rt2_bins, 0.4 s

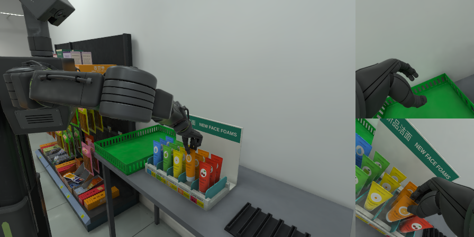R 538 -153 196, 4 2 -100, 90 44 4, 4, tips 12 30 105, 19 47 105, 5 46 105, -8 35 47, -18 35 42. L 575 308 189, 43 -9 -90, -78 -53 -32, 43, tips 13 -11 104, 20 -67 106, 6 -67 105, -8 -34 56, -18 -33 50. Base. Camera 253 -796 535, 32 90 -28, 94 -33 1

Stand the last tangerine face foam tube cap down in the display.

0 128 129 125 128 128 131 255 128 128 128 128 128 128 128 128 128 128 128 128 128 128 128 128 128 128 128 128 128 117 128 128 128 128 128 128 128 128 128 128 128 128 128 128 128 128 128 128
